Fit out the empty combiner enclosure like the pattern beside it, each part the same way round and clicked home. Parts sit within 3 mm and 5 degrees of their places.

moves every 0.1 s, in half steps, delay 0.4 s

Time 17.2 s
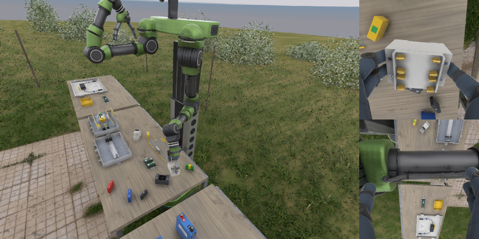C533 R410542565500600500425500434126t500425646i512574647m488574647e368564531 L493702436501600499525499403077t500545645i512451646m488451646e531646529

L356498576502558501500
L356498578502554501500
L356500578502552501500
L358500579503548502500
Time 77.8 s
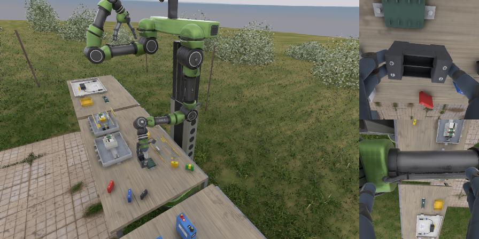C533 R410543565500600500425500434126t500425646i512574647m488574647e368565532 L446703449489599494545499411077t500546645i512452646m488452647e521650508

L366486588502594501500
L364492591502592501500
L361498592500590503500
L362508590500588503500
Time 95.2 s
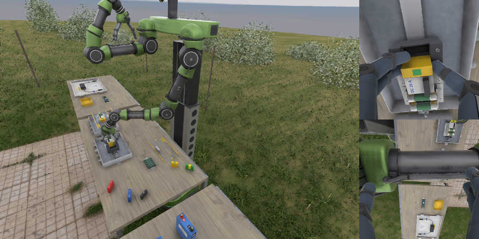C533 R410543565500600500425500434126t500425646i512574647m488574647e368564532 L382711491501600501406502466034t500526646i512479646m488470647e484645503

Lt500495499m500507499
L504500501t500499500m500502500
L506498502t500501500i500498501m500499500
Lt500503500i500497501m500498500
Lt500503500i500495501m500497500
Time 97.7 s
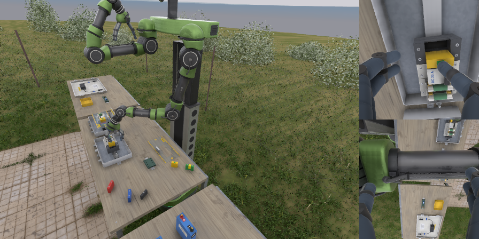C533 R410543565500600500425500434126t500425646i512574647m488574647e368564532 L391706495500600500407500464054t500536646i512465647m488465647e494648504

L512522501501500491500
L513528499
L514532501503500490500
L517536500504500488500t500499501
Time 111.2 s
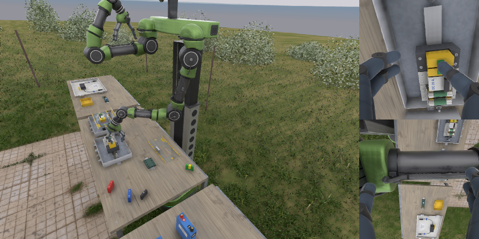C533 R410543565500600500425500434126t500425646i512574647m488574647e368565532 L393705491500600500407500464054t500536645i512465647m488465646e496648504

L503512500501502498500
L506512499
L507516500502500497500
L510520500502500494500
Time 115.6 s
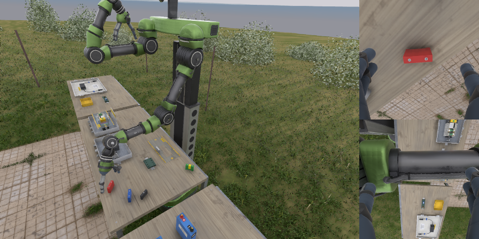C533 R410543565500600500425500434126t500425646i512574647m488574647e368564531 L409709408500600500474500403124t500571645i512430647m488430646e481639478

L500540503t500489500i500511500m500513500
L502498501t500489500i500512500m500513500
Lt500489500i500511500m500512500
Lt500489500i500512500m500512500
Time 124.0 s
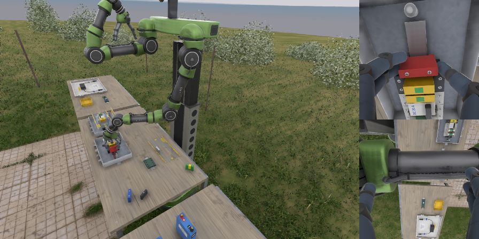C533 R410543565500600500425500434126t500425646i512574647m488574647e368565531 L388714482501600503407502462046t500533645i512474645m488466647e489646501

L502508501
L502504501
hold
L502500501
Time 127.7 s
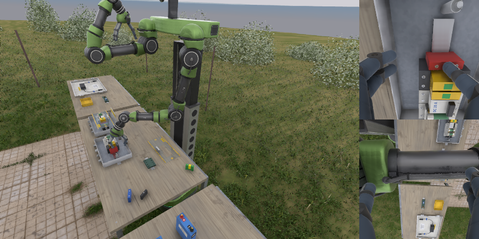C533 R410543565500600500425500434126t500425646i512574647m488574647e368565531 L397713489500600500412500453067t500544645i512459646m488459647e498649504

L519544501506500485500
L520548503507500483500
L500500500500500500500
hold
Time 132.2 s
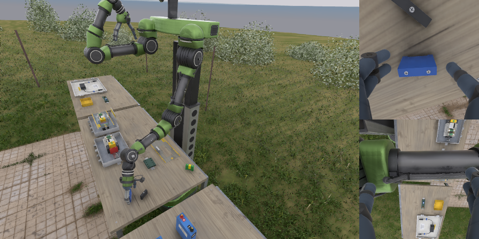C533 R410543565500600500425500434126t500425646i512574647m488574647e368565531 L440720395500600500500500400079t500548646i512452647m488452647e494643478

Lt500492498i500506499m500506499
Lt500488497i500508498m500510498
Lt500490498
Lt500490498i500506499m500512498
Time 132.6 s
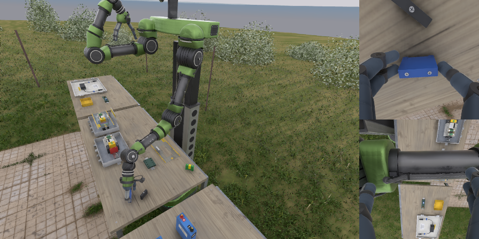C533 R410543565500600500425500434126t500425646i512574647m488574647e368565531 L440720395500600500500500400053t500535646i512465647m488464647e494643478

L495484514499506502500t500491499i500504500m500513498
L483462537499514502500m500514498
L463444567499526502500
L445436599500538500500
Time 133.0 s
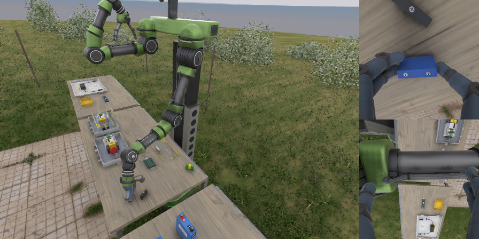C533 R410543565500600500425500434126t500425646i512574647m488574647e368565531 L440720395500600500500500400046t500531644i512472645m488464646e494643478

L430440623500548500500m500512498
L424446635500552500500t500493499i500499500m500511499
L420450640500554500500t500494499
L420454640500556500500i500498500m500510499
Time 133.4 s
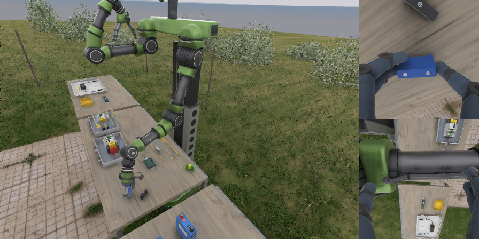C533 R410543564500600500425500434126t500425646i512574647m488574647e368565531 L437716400500600500493500400044t500531645i512475645m488464646e496645482

L417460640502558501500t500495499m500512498
L419464641502558501500
L419468641502560501500
L418472643502560501500t500492499i500501500m500513498
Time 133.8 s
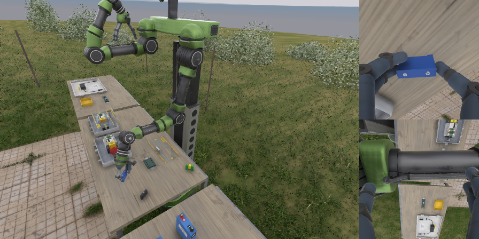C533 R410543565500600500425500434126t500425646i512574647m488574647e368565531 L423705424500600499462499408045t500531645i512475645m488463647e500648493

L418480643502560501500t500491498i500502500m500514498
L415488644502558501500t500490498i500503500
L423514632501552498500t500491498i500502500
L436548612500544500500m500512498
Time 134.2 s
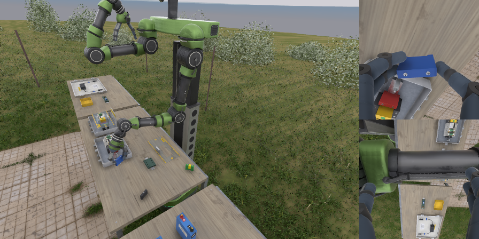C533 R410543565500600500425500434126t500425646i512574647m488574647e368565531 L411700444500600499437499423046t500532645i512473645m488464647e500649497

L455572579502532501500t500493499i500499500
L477582545502518501500t500494499i500498500m500511498
L491566519t500495500i500497501m500510499
L499540504
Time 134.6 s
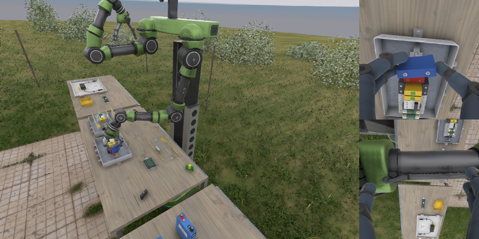C533 R410543565500600500425500434126t500425646i512574647m488574647e368565531 L396699470500600499413500451044t500531645i512476645m488464647e495648500

Lt500494499i500499500m500512498
Lm500511499
Lt500494499m500510499
Lt500495499i500499500m500509499
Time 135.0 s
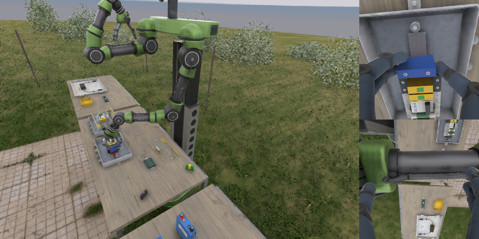C533 R410543565500600500425500434126t500425646i512574647m488574647e368565531 L391710478500600499408500461045t500531645i512474645m488464647e493647501

L503500502
L502504501502500501500m500510498
L500508503504502501500t500494499m500512498
L498510503507502500500i500501500
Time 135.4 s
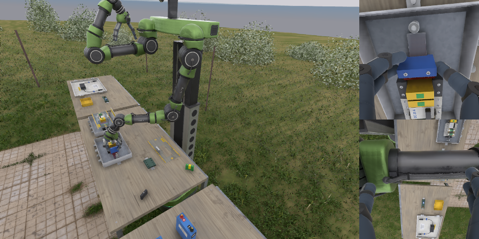C533 R410543565500600500425500434126t500425646i512574647m488574647e368565531 L391712478500600500408500461046t500532645i512473645m488464647e492647501

L498510503t500493498
L498510503
L498512503t500493499
L500512503
L500512503
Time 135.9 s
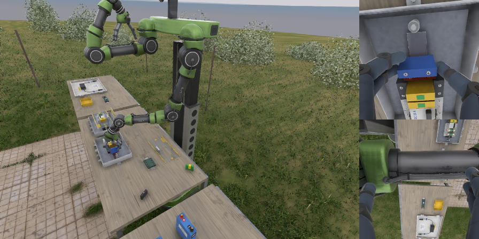C533 R410543565500600500425500434126t500425646i512574647m488574647e368565531 L391714478500600502408500461046t500532645i512473646m488464647e492647500

L500510503
L500508503
L502506501t500494499m500510499
Li500499500
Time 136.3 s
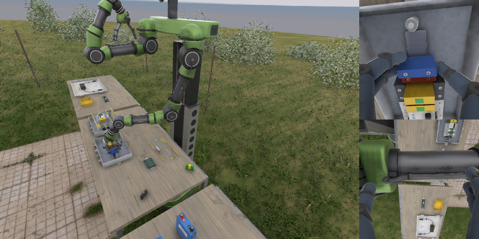C533 R410543565500600500425500434126t500425646i512574647m488574647e368565531 L390716479500600503408501461045t500532645i512474645m488464647e491647500

hold
Lt500495499
Lm500511498
hold
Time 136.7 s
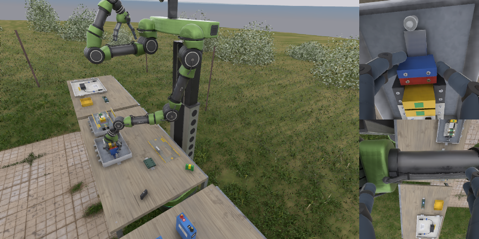C533 R410543565500600500425500434126t500425646i512574647m488574647e368565531 L390718479500600503408501461045t500532645i512474645m488464647e490647500

Lt500493499i500501500m500512498
hold
L503500502t500496499m500506499
L505500504t500501500i500499500m500500501
Lt500502500i500498500m500498500
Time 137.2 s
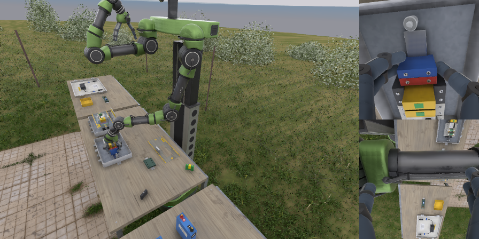C533 R410543565500600500425500434126t500425646i512574647m488574647e368565531 L390718479500600503408501461046t500532645i512473646m488464647e490647500

L506498502t500503500i500496500m500497500
L504494501t500503500i500495500m500496500
L503486500t500508500i500489501m500492500
L503476500t500508500i500489501m500496500
L503468500t500505500m500499500
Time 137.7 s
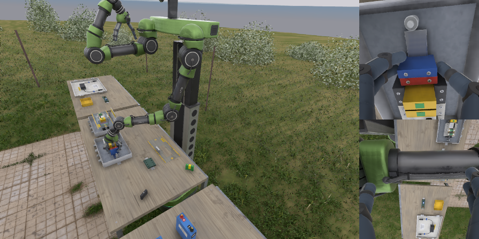C533 R410543565500600500425500434126t500425646i512574647m488574647e368565531 L390718479500600503408501461048t500534645i512473646m488463647e491647500

L512466507
L527472517
L544482527497500500500i500499500
L554492532496500499500
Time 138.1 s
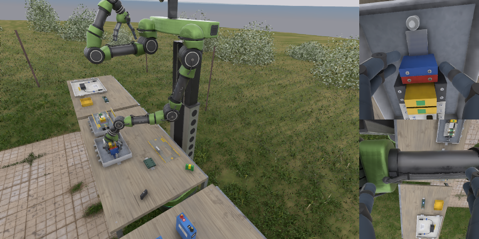C533 R410543565500600500425500434126t500425646i512574647m488574647e368565531 L391716479500600503408501461065t500542645i512462646m488457647e492647500

L547496527496500499500
L530500517
L514500508
hold
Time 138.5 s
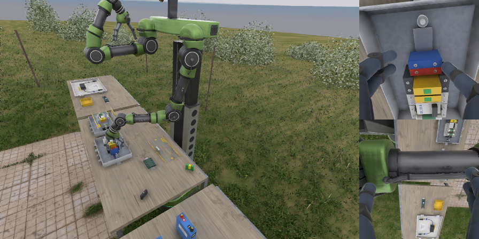C533 R410543565500600500425500434126t500425646i512574647m488574647e368565531 L394712481500600503408501461066t500542645i512460647m488458647e496648501

hold
hold
hold
L503502502498498499500
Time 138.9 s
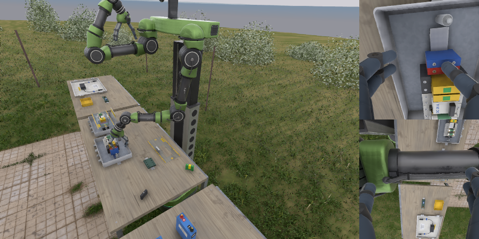C533 R410543565500600500425500434126t500425646i512574647m488574647e368565531 L400712485500600501408500461066t500542645i512460647m488458647e502649503

L503506502
L503508502
L504510501
L506512499500500497500
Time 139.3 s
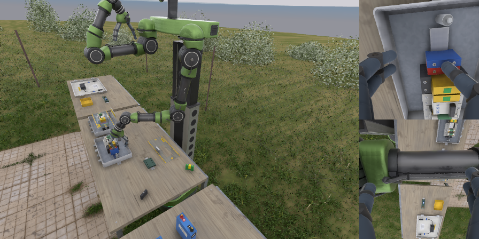C533 R410543565500600500425500434126t500425646i512574647m488574647e368565531 L400712485500600501408500461066t500542645i512460647m488458647e502649503

L507514500501500496500
L509516501502500494500
L512520501503500492500
L514524501
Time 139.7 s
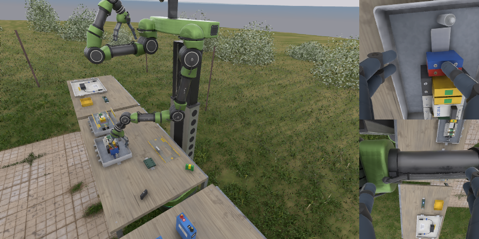C533 R410543565500600500425500434126t500425646i512574647m488574647e368565531 L400713485501600500408501460066t500542645i512460647m488458647e501649503

L501500498500500500500t500498501
Lt500498501
L498498499
hold
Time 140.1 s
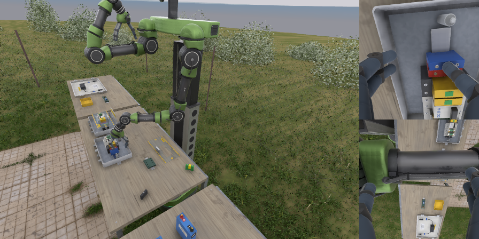C533 R410543565500600500425500434126t500425646i512574647m488574647e368565531 L400713485501600500408501461068t500544645i512460647m488458647e501649503

hold
hold
hold
R506498499501498498500 Lt500501500
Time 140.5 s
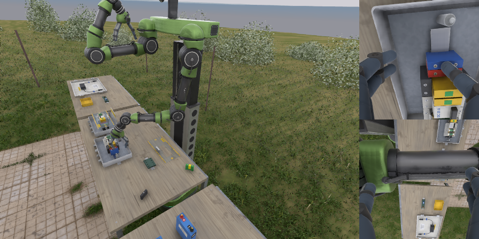C533 R410543565500600500425500434126t500425646i512574647m488574647e368565531 L399713485500600500408500461065t500541646i512460647m488458647e501649503

R505496496501496496500
R508494493503492492500
R510492490504490488500
R504498501500500500500 Lt500501500
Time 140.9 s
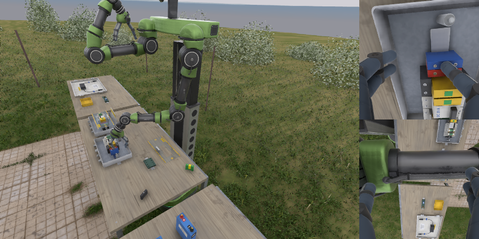C533 R410543565500600500425500434126t500425646i512574647m488574647e368565531 L399713485501600500408501461065t500541646i512460647m488458647e501649503

R502502504
hold
hold
L502498501t500501500
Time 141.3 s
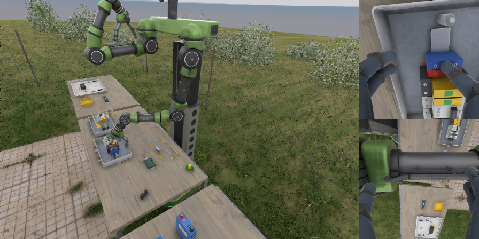C533 R411542564505600502428505431126t500425646i512574647m488574647e370566530 L399713485501600500408501461065t500541646i512460647m488458647e501649503

R503498500
R496484495508500489500
R487462488522500474500
R470440476537500453500
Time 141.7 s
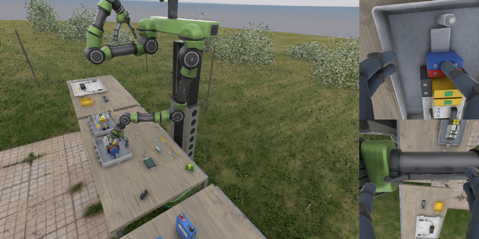C533 R410543564502600501426502432126t500425646i512574647m488574647e369565531 L400713485501600500408501461066t500542646i512460647m488458647e501649503

R449426461549500437500
R432424448556502427500
R419434438557502425500
R422450438550500435500
